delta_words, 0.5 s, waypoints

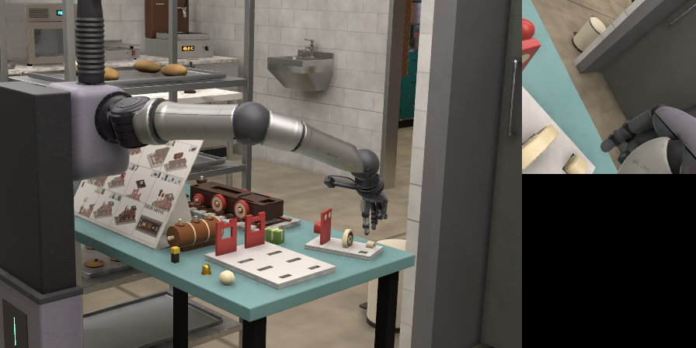R 277 552 1863, 0 100 0, 49 0 87, 19, tips 13 17 105, 12 62 106, 5 37 62, -8 34 55. Base. Camera 615, 1 22 97, 100 -2 0

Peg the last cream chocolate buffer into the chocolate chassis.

R right 3 down 9 away 4 tipleft 1 close 1t500501500i500500500m500500500r500500500 B500500500
